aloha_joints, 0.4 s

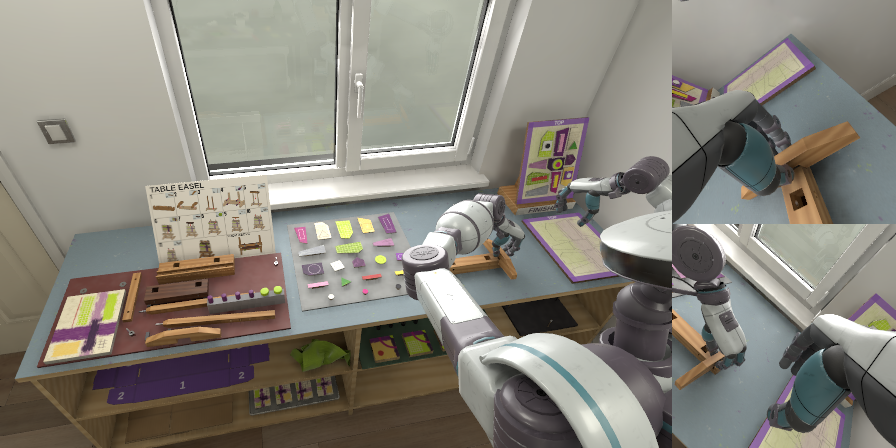R joints 11 67 26 118 66 -76 14, 576 -540 277, 0 0 -100, 100 5 0, 56, tips 21 20 153, 30 96 154, 6 97 154. L joints 91 -11 -86 55 90 -55 -44, 665 -404 65, 3 1 -100, 18 98 2, 14, tips 19 -41 153, 32 -73 154, 5 -76 154. Torso joints 477. Base. Camera -36 579 1112, 68 -31 -67, -39 -92 2
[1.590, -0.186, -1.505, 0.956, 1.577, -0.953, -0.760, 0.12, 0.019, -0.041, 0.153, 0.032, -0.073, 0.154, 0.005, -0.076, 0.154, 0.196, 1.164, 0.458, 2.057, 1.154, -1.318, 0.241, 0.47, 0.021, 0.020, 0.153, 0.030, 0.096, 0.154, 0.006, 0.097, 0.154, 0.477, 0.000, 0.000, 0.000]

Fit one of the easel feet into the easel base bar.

[1.636, -0.183, -1.594, 1.027, 1.476, -0.899, -0.626, 0.00, 0.025, -0.074, 0.140, 0.029, -0.052, 0.145, 0.006, -0.065, 0.149, 0.197, 1.165, 0.455, 2.055, 1.155, -1.316, 0.241, 0.48, 0.021, 0.019, 0.152, 0.030, 0.096, 0.154, 0.006, 0.097, 0.154, 0.477, 0.000, 0.000, 0.000]
